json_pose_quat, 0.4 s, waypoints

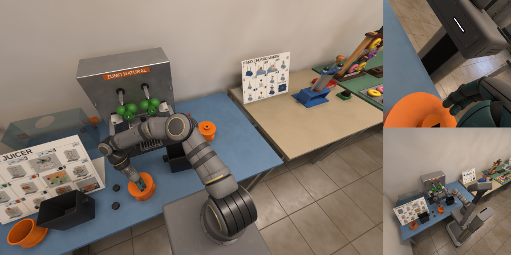R 326 265 103, 0 0 -100, -93 -36 0, 58, tips 13 4 105, 18 75 106, 4 75 105. Base. Camera 12 132 785, 60 -23 -77, -36 -93 0
{"arm": {"position": [0.326, 0.265, 0.103], "rotation": [0.001, 0.825, -0.565, 0.000], "gripper": 0.058, "thumb": [0.013, 0.004, 0.105], "index": [0.018, 0.075, 0.106], "middle": [0.004, 0.075, 0.105]}, "base": [0.000, 0.000, 0.000]}

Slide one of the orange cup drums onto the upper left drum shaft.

{"arm": {"position": [0.326, 0.264, 0.088], "rotation": [0.000, 0.825, -0.566, 0.001], "gripper": 0.057, "index": [0.018, 0.074, 0.106], "middle": [0.004, 0.073, 0.105]}, "base": [0.000, 0.001, 0.000]}
